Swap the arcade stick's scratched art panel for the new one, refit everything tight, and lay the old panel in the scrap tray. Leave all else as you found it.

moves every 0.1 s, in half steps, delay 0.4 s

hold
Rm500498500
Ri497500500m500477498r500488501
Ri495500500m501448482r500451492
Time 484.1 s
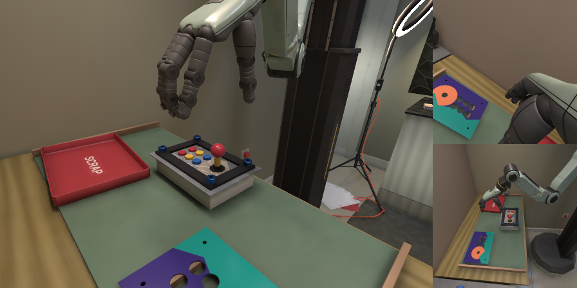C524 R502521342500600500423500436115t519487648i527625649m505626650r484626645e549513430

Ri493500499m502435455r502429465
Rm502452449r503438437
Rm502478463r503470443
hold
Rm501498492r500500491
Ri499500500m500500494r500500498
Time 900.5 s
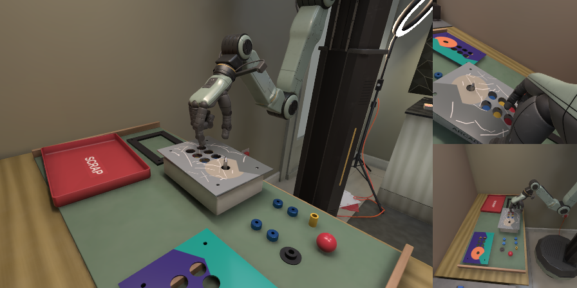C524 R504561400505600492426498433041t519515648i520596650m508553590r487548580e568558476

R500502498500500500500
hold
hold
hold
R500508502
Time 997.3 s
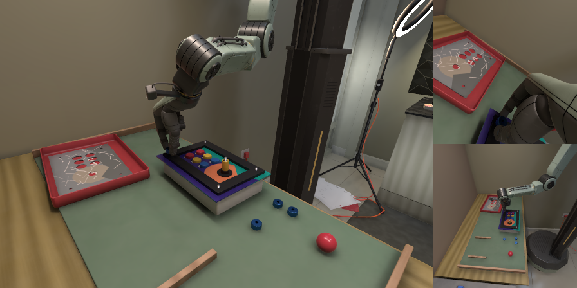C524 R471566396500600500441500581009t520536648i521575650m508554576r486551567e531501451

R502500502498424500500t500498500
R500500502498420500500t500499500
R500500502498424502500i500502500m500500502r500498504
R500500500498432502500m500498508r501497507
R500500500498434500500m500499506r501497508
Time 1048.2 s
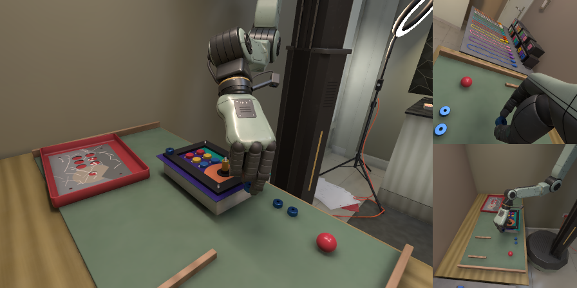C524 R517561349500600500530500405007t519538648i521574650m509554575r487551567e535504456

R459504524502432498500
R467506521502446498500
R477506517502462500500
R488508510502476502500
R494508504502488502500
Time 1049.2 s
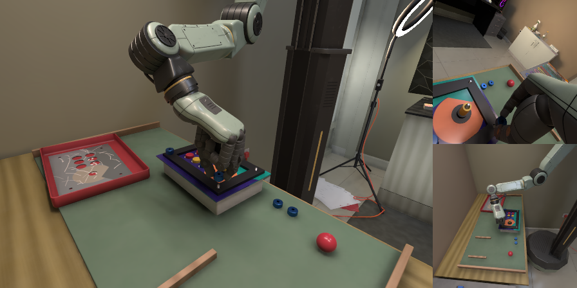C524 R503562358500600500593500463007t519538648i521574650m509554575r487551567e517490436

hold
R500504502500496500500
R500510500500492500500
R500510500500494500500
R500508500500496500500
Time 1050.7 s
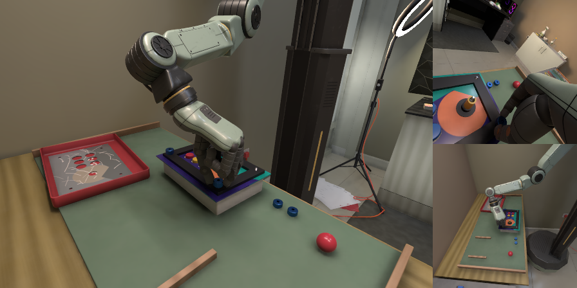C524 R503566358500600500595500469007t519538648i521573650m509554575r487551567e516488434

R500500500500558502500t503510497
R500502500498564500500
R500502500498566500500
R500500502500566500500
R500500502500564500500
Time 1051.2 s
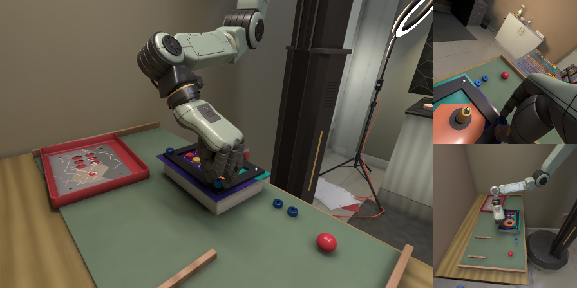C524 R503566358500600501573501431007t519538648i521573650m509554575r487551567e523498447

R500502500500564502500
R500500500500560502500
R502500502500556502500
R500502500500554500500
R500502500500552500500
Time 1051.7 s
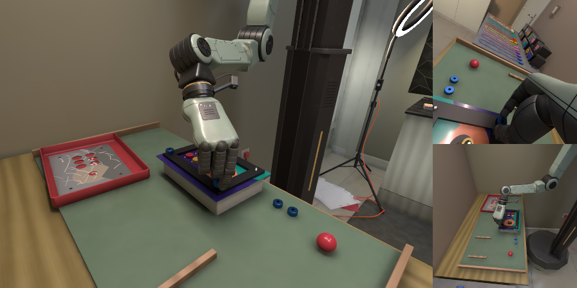C524 R503566358501600500524500403007t520538648i521574650m509554575r487551567e534506462

R502500502500552502500
R502500500500552502500
R500502500500552500500
R500500500500552500500
R500500500500554502500
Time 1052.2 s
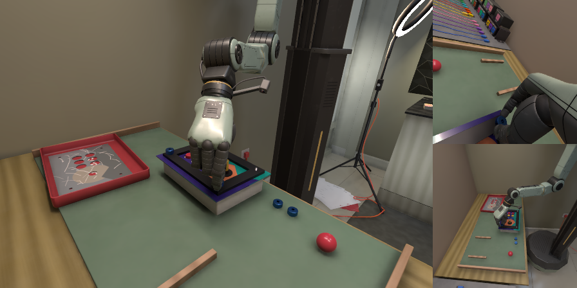C524 R503566358501600500471500404007t520538648i521573650m509554575r487551567e541508468

R500500500502556500500
R500500500502558500500
R500500500500562500500t500510498
R500500500500564500500
R500500500502566500500
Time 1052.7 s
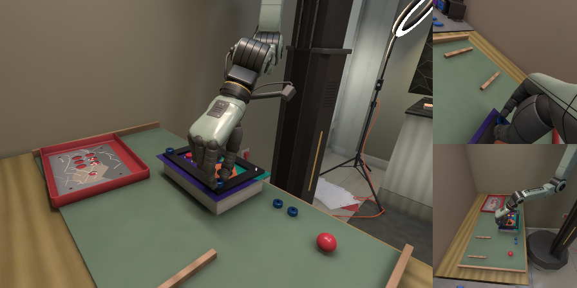C524 R503566358500600500427500431007t520538648i521573650m509554575r487551567e543507465

R500500500502568500500
R500500500502568500500
R500500500502566500500
R500500500500566500500
R500500500500566500500
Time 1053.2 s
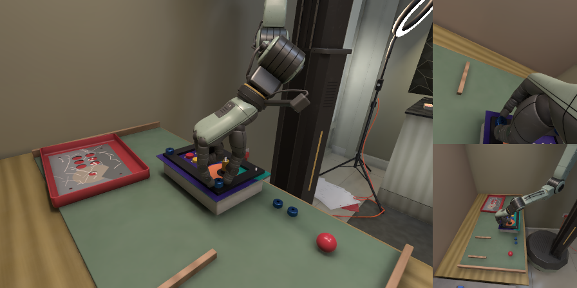C524 R503566358500600500401500486007t519538649i521573650m509554575r487551567e544503450

R500500500502560500500
R500500500502548498500
R500500500500534498500
hold
Rt503510497
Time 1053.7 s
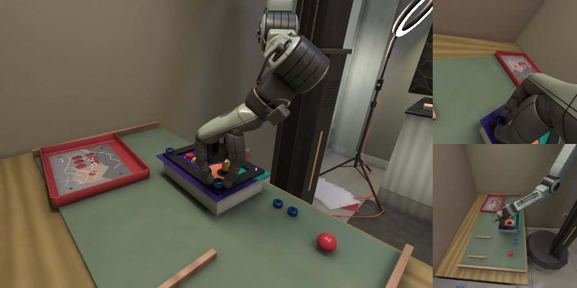C524 R503566358499600500415500552007t519538649i521573650m509554575r487551567e542491429

hold
R500500500502500500500
hold
hold
Rt501506499i500495499
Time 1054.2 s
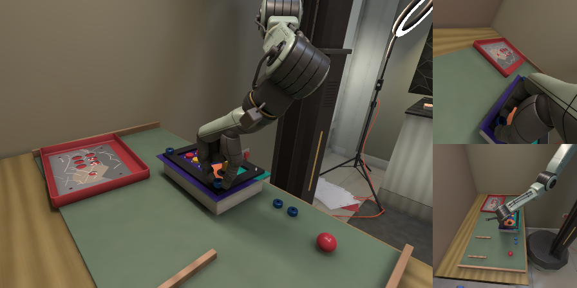C524 R503566358500600500423500564007t519538649i521573650m509554575r487551567e541487424

R500500500498498500500t500501500i500499500
R500500500498496500500t500499500i500501500
R500500500500490500500
R500500500500480500500t500499500i500501500
R500500500500470500500t500499500
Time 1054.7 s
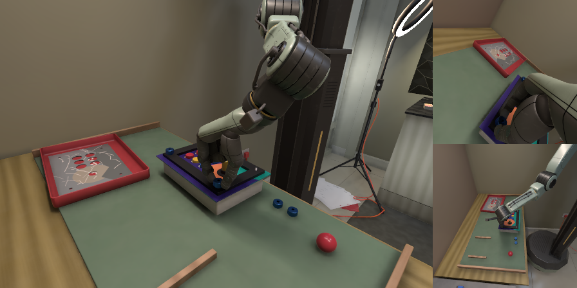C524 R503566358500600500423500564008t519538649i521574650m509554575r487551567e541487424

R500502500500450500500t500495500i499504500
R500500502500432500500i499506500m500499506r500498505
R500500502500424500500m500499505r500498506
R500500502498420500500m499499509r500500508
R500500502498420500500i500500499r500499507
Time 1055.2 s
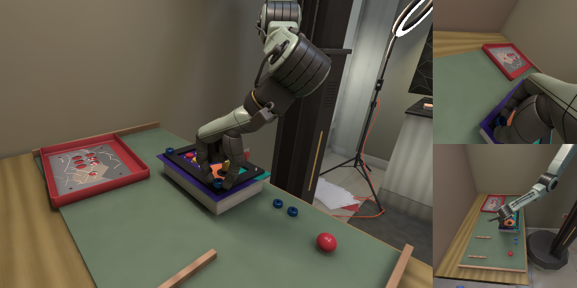C524 R503566357500600500412500547010t519536649i521576650m509554575r487551567e543494433

R500500500498426500500i500499500m500501505r500499506
R500502500498432500500m500500503
R500502500498434500500m500500503r500499502
R500500500498440500500m500500503
R500500500498446500500r500500501
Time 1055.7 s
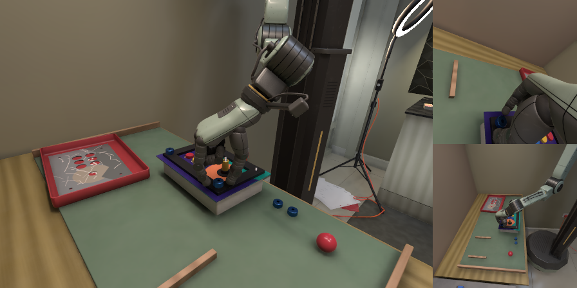C524 R503566358500600501403501476017t519532649i520581650m508553585r487549576e544505456

R500500500498446498500m500500502
R498500500498446498500
R498500500498448500500
R500500500500450500500
R500500500500450498500
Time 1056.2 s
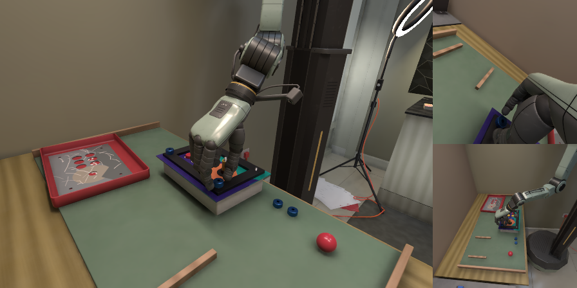C524 R504566358500600501437500422017t519531649i520581650m508553589r487548580e543508466

R500500500500448498500
R500500500500446500500
R498500500500446500500
R498500500500446498500
R500500502500444498500
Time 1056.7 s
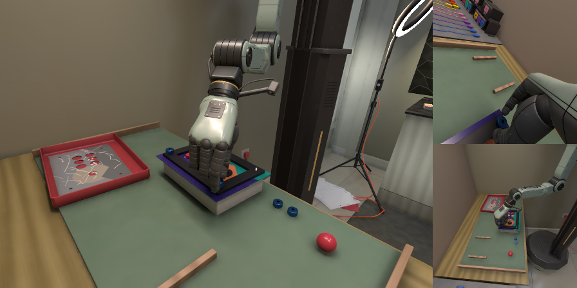C524 R504566358500600500482500402016t519531649i520581650m508552589r487548580e539507467

R500500500500438500500
R500500500500434500500
R498500500500430500500
R498500500502424500500
R500500500502422500500
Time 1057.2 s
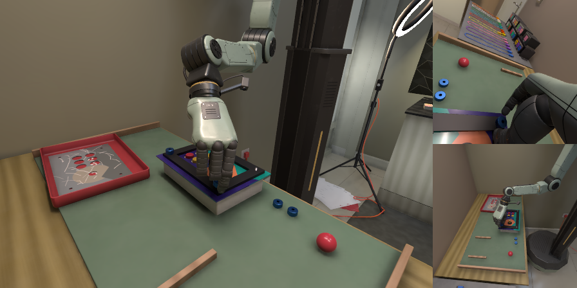C524 R504566358500600500530500405016t519531649i520581650m508552589r487548580e531504458

R500500500502426498500
R500500500502432500500
R500498500502454500500
hold
hold
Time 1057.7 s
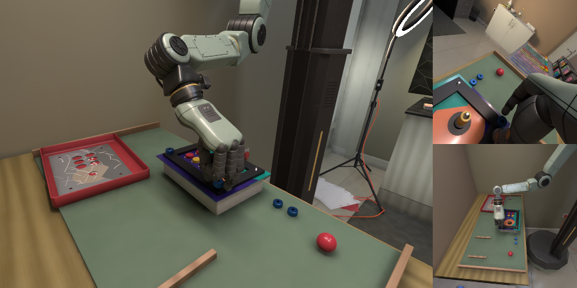C524 R504566358500600499588500453016t519531649i520581650m508552589r487548580e519493440

hold
Rt500501500i500498500
Rt500504500i500495500
R500500500500502500500t500505500i500494500
R500500500500504500500i500494500
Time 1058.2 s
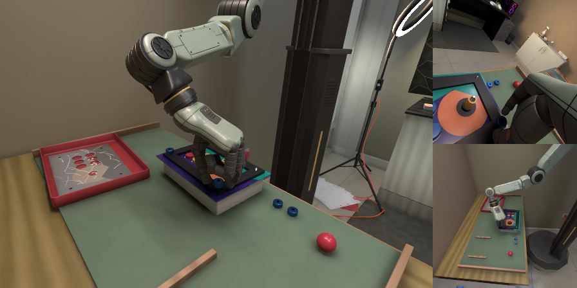C524 R504566358500600500596500472016t519531649i520581650m508552589r487548580e515487433

R500500502500508500500t500504500i501494500
R500498502500514500500t500504500i501494500
R500500500500522500500t501501500i501496499
R500500500500530500500t501506498i501492497m500500498r500500498
R498500500500540500500t502511497i502488496m500499496r500500496
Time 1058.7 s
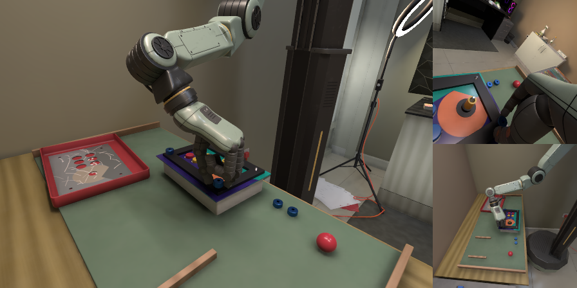C524 R504566358500600500595500469009t519536649i521575651m508553589r487548580e516488434

R498500502500550500500t502513496i502487496
R498500502498558502500i502487496m500500496r500500496
R498500502498564502500m500500496r500500497
R500500502500566500500m500500496r500500497
R500500500500566500500m500500496r500500497
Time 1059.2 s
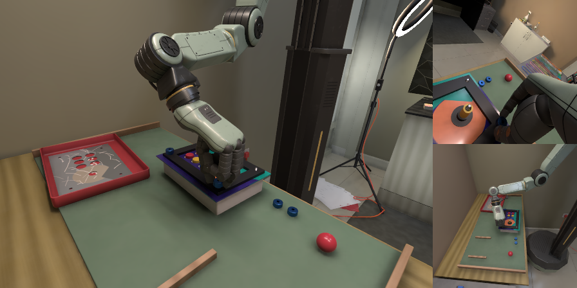C524 R504566358500600501582500443006t519537648i522573650m508552587r487549577e521496444

R498500500500566502500
R500500502500564502500t503511497m500500496r500501497
R500500502498560502500
R500500502498556502500m500500497r500501497
R500500502500554502500
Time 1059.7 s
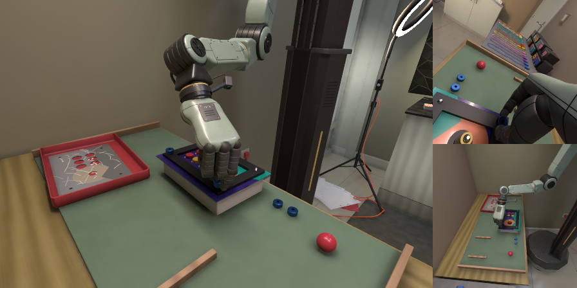C524 R504566358501600501534500406006t518538648i522573650m508552581r487549572e533505460

R500500502500552502500t504511497m500501498r500501498
R500500502500552500500
R500500502502552500500
R500500502502552502500m500501500r500501499
R500500502502554502500
